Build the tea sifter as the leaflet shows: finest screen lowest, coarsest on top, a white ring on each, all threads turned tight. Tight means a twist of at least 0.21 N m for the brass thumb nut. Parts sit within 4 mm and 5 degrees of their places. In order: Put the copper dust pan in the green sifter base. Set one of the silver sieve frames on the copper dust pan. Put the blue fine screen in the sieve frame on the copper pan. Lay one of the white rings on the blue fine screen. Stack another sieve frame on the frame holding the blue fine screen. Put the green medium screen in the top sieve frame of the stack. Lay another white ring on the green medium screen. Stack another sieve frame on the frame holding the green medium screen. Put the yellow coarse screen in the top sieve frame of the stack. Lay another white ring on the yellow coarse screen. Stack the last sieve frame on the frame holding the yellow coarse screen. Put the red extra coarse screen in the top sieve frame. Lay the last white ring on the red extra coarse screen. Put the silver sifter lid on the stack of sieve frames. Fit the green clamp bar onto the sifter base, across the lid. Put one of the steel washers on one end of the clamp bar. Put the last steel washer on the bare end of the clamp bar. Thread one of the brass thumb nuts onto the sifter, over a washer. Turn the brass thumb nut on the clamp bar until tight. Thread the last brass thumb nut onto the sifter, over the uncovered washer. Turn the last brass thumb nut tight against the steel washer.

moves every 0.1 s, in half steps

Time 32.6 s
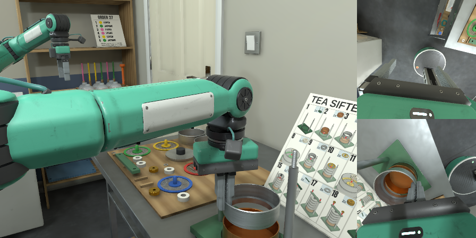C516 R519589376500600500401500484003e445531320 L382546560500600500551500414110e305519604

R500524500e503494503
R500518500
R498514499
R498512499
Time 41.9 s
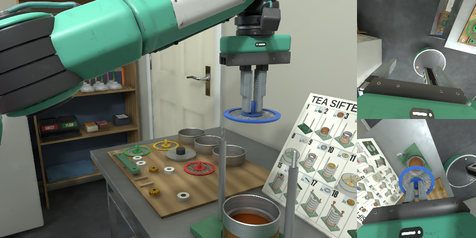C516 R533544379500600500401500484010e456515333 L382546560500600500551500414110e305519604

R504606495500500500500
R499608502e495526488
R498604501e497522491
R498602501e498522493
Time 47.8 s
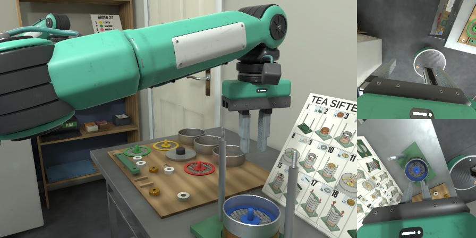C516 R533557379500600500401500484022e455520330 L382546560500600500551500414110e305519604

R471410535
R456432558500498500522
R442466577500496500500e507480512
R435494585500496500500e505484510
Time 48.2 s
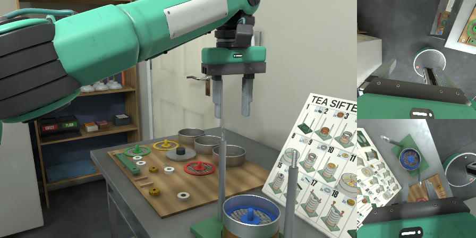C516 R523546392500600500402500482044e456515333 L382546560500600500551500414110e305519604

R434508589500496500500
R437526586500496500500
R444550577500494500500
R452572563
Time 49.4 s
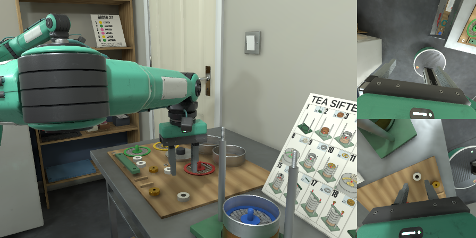C516 R501593424500600499403500474044e463522340 L382546560500600500551500414110e305519604

R494544505e509506511
R498526501e506502508
R498510499
hold
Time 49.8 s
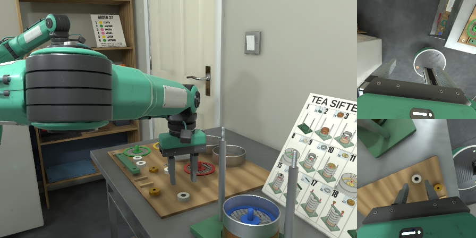C516 R500599424500600500403500474044e464522342 L382546560500600500551500414110e305519604

hold
R498498499500498500500
hold
hold
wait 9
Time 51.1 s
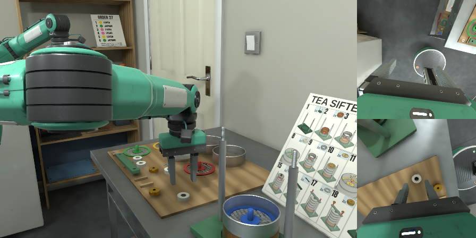C516 R500599424500600500404500473044e464522342 L382546560500600500551500414110e305519604

R498518499
R498538499
R498544499
R498538499
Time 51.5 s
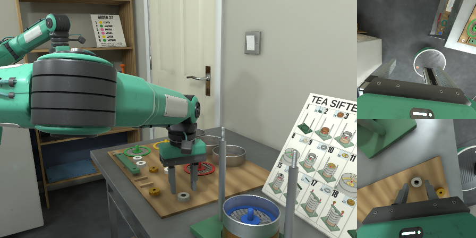C516 R500606424500600500404500473044e465524342 L382546560500600500551500414110e305519604

R498530499
R498524499
hold
R498502499
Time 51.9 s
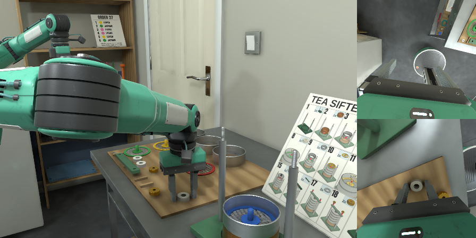C516 R500610424500600500404500473044e466526343 L382546560500600500551500414110e305519604

R498498499
R498498499501500498460
R498498499500500500460
R498498499500500500462
hold
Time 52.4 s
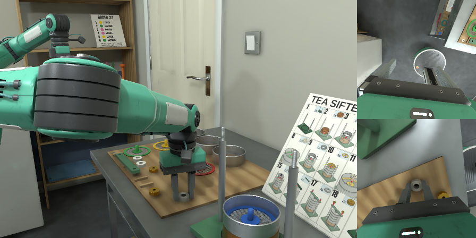C516 R500610424500600500404500473030e466526343 L382546560500600500551500414110e305519604

hold
hold
R498476499
R498452499
R498422499e490474491
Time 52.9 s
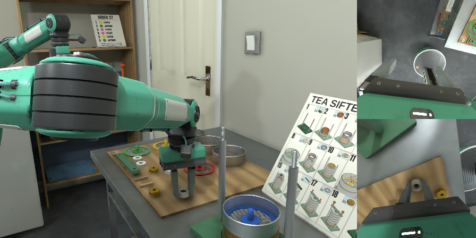C516 R500606425500600500404500473030e465525342 L382546560500600500551500414110e305519604

R499404496
R503394490500502500500
R506394485
R513394477500502500500
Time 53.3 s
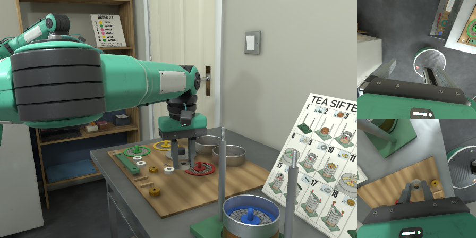C516 R501585423501600500404501474030e462520339 L381546560500600500551500414110e305519604

R519398470500504500500e488478490
R520400466499504502500e490476493
R523398465500504500500e491476495
R524404461500504500500e491480495
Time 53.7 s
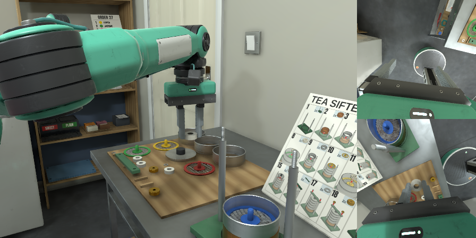C516 R506563416500600501403500476030e459516336 L382546560500600500551500414110e305519604

R531410453498506499500
R539428441
R549450427500504500500
R558472417500504500500
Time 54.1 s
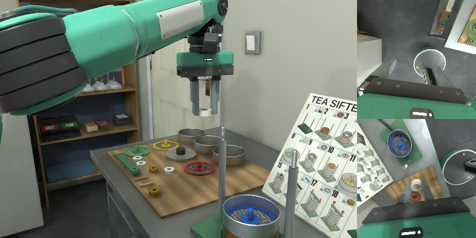C516 R515548404500600500402500480030e457514334 L381546560500600500551500414110e305519604

R562488412500506500500
R562500412e492502491
R558512417499504498500
R548538431
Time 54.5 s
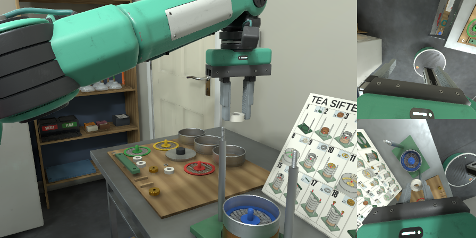C516 R528547386499600501402500483030e455515332 L382546560500600500551500414110e305519604

R536570448498502499500
R521594471
R507604490
R498602499
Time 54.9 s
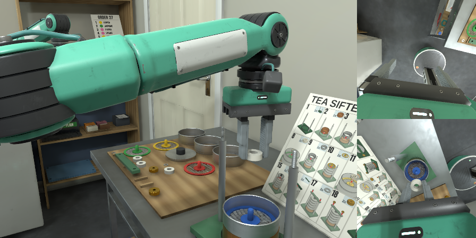C516 R533566378499600500401499484030e455521330 L382546560500600500551500414110e305519604

R498596501
R498582501501500498500
R498568501e502508501
R498548501
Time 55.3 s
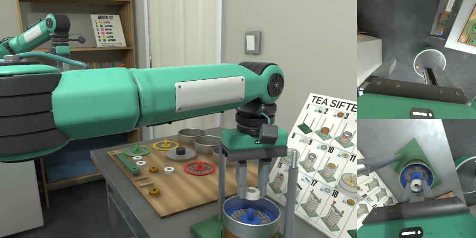C516 R533585378500600500401500484030e454525329 L382546560500600500551500414110e305519604

R498528501
R498514499
R498502499
hold
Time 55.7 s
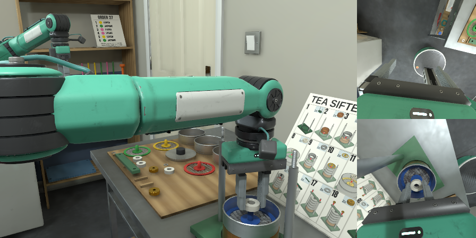C516 R533589378500600500401500484030e454526329 L382546560500600500551500414110e305519604

hold
hold
hold
R498496501
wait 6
R498500501
R498504499
R498508499
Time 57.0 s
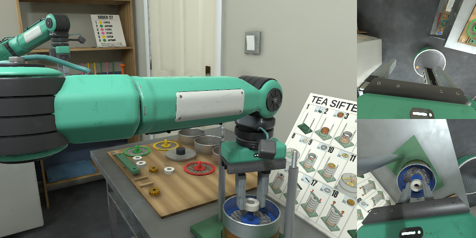C516 R533589379500600500401500484030e454526329 L382546560500600500551500414110e305519604

R498510499
R498510499
R498510499
R498508499
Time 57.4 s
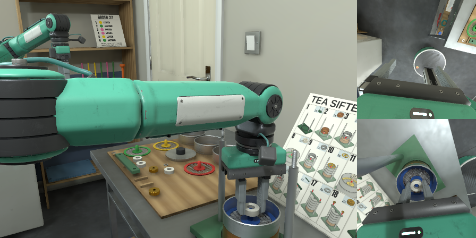C516 R533592378500600500401500484030e455526329 L382546560500600500551500414110e305519604

R498508501
R498508501
R498510499
R498510499
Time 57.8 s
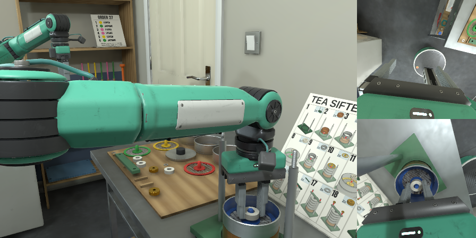C516 R533594378500600500401500484030e455527329 L382546560500600500551500414110e305519604

R498510499
R498506501
hold
hold
